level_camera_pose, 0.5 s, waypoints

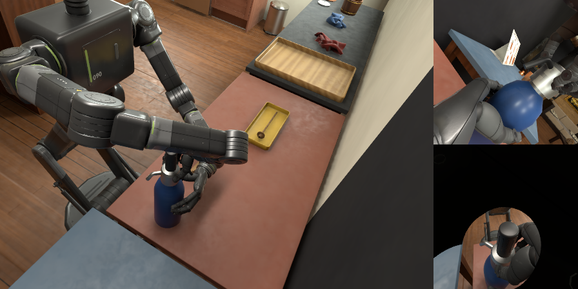R -25 659 502, -41 88 -22, -48 0 88, 45, tips 14 18 124, 21 78 125, 4 78 125, -13 72 122, -28 74 109. L -24 780 504, -93 9 -37, -37 0 93, 84, tips 15 1 124, 21 -99 125, 4 -99 126, -13 -99 121, -28 -95 107. Base. Camera 918, 11 72 68, 99 -15 0
R494665375459588478452500588045t500500500i500500500m500500500r500500500l500500500 L494695376407509463463500593084t500500500i500500500m500500500r500500500l500500500 B500500500

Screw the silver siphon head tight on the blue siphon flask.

R493665375459588523548500588030t505540486i499475494m500487497 L494695376408509463463500593070t501453493i499521501m500513499r501507501l500501501 B500499500
